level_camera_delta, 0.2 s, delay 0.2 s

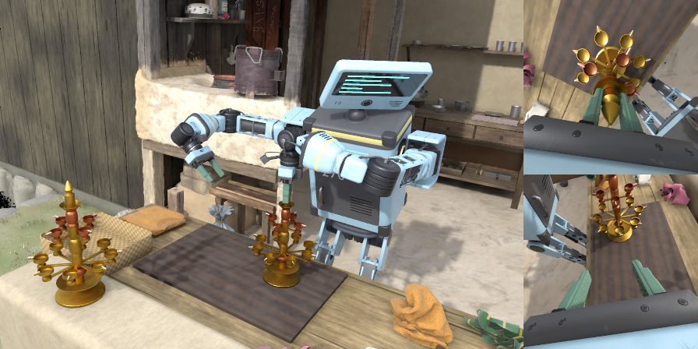R -151 577 1536, 65 68 -34, -47 0 -88, 68. L 112 570 1340, 0 100 0, 29 0 96, 26. Base. Camera 900, 2 34 94, 100 -5 0

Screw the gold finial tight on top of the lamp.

R500500500500500500500 L499499500500503500510 B500500500
